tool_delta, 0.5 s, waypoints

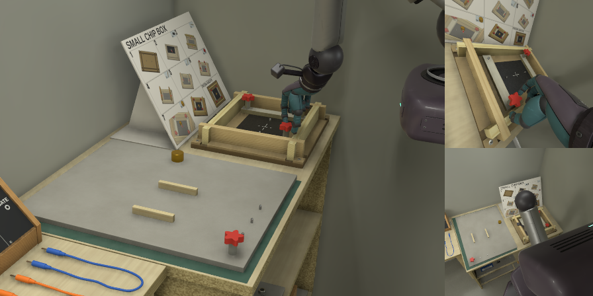R 194 553 1394, -3 100 0, -27 -1 96, 27, tips 15 19 124, 15 78 125, 7 44 68, -10 41 59, -22 41 54. Base. Camera 630, 2 41 91, 100 -4 0

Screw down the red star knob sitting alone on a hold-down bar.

R484475497508496490501t500499500i501497500m500500506r500499506l500500504 B499500500
